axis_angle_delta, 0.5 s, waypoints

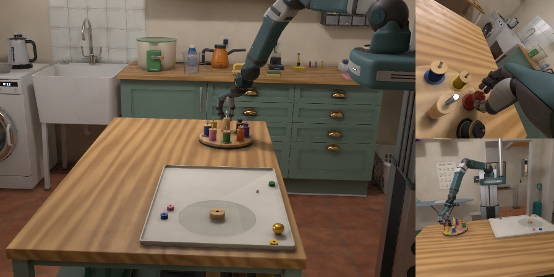R 565 -423 943, 0 0 -100, 75 -66 0, 27, tips 15 26 124, 24 68 125, 6 68 125. Base. Camera 399 1516 1469, 12 -94 -31, -99 -13 2

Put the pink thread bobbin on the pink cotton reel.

position: 0.7 5.3 7.3; rotation: -0.04 -0.03 1.00 4.3; gripper: 3.2; thumb: 0.0 -0.2 0.0; index: 0.0 0.2 0.0; middle: 0.0 0.2 0.0
base: 0.0 0.0 0.0
